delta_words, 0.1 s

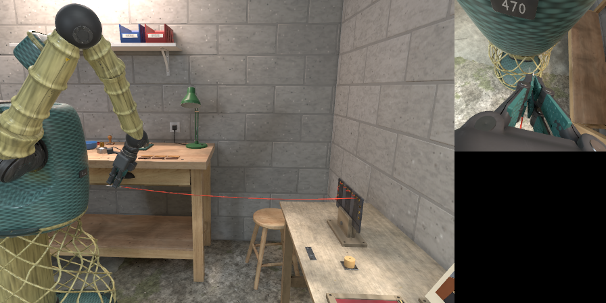R -489 399 1186, -51 85 10, 19 0 98, 3. Base. Camera 1326, 0 22 98, 100 0 0

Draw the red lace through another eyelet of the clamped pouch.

R left 5 tipaway 0 close 3 B500500500
